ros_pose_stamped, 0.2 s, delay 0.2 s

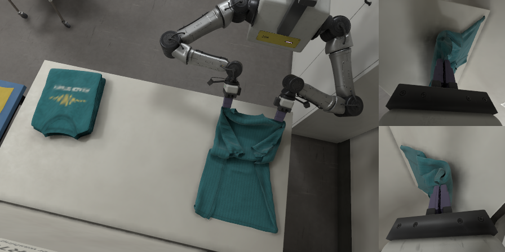R 488 -177 100, 74 6 -67, -66 -12 -74, 2. L 491 80 97, 74 -1 -67, 67 -8 74, 2. Base. Camera 1009 -272 1138, -33 -5 -94, -24 97 3
right_pose: {position: {x: 0.4880, y: -0.1774, z: 0.0997}, orientation: {x: -0.693, y: 0.595, z: -0.286, w: 0.290}}
right_gripper: {position: 0.0019}
left_pose: {position: {x: 0.4914, y: 0.0799, z: 0.0969}, orientation: {x: 0.675, y: 0.617, z: 0.293, w: 0.279}}
left_gripper: {position: 0.0022}
base: {forward: 0.0000, left: 0.0000, turn_left: 0.000}

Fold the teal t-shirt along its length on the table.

right_pose: {position: {x: 0.5011, y: -0.1767, z: 0.0997}, orientation: {x: -0.693, y: 0.595, z: -0.287, w: 0.290}}
right_gripper: {position: 0.0002}
left_pose: {position: {x: 0.5040, y: 0.0805, z: 0.0969}, orientation: {x: 0.675, y: 0.617, z: 0.294, w: 0.279}}
left_gripper: {position: 0.0000}
base: {forward: -0.0110, left: 0.0001, turn_left: 0.000}
